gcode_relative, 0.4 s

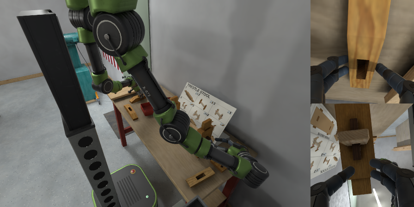R 438 -407 202, -5 96 -28, -100 -4 2, 27, tips 0 -22 145, 12 22 147, -12 22 147. L 444 445 37, 34 1 -94, -4 100 0, 47, tips 0 33 145, 12 -32 146, -12 -32 146. Base. Camera -103 -712 833, 43 70 -57, 84 -54 -2

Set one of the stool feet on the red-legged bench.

T1 G91 G1 X0.0 Y0.0 Z0.0 A0.0 B0.0 C0.0 S27.1
T2 G91 G1 X0.0 Y0.0 Z0.0 A0.0 B0.0 C0.0 S24.8
T2 M100 (thumb) 0.0 -18.0 -4.7
T2 M100 (index) 0.0 14.6 -2.7
T2 M100 (middle) 0.0 14.2 -2.7
